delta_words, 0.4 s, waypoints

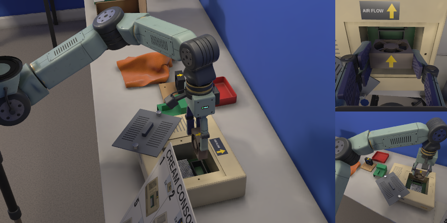R 51 777 930, 0 100 0, 27 0 -96, 59. Camera 1706, -2 60 80, 100 4 0

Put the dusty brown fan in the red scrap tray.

R right 23 up 2 away 144 cw 1 close 9
